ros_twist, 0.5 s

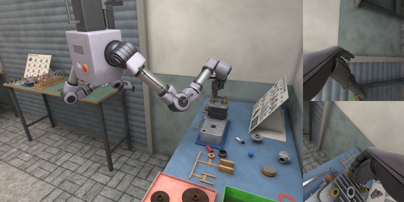R 570 -384 204, 0 0 -100, 74 67 1, 2, tips 11 38 123, 21 56 126, 5 54 125, -12 41 59, -27 38 55. L 345 282 110, 24 63 -74, -96 26 -9, 96, tips 15 12 123, 26 -105 124, 5 -106 125, -16 -106 122, -40 -102 103. Base. Camera -464 -997 707, 58 70 -42, 75 -66 -6

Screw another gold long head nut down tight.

right_twist: {linear: {x: 0.000, y: 0.000, z: 0.000}, angular: {x: 0.00, y: 0.00, z: -0.37}}
right_gripper: {position: 0.000}
right_thumb: {thumb_x: 0.004, thumb_y: 0.012, thumb_z: -0.015}
right_index: {index_x: 0.000, index_y: -0.007, index_z: -0.006}
right_middle: {middle_x: 0.000, middle_y: -0.007, middle_z: -0.006}
right_ring: {ring_x: 0.000, ring_y: 0.001, ring_z: -0.003}
right_little: {little_x: 0.000, little_y: 0.003, little_z: -0.005}
left_twist: {linear: {x: 0.000, y: 0.000, z: 0.000}, angular: {x: 0.00, y: 0.00, z: 0.00}}
left_gripper: {position: 0.096}
left_thumb: {thumb_x: 0.000, thumb_y: 0.000, thumb_z: 0.000}
left_index: {index_x: 0.000, index_y: 0.000, index_z: 0.000}
left_middle: {middle_x: 0.000, middle_y: 0.000, middle_z: 0.000}
left_ring: {ring_x: 0.000, ring_y: 0.000, ring_z: 0.000}
left_little: {little_x: 0.000, little_y: 0.000, little_z: 0.000}
cmd_vel: {linear: {x: 0.000, y: 0.000}, angular: {z: 0.000}}
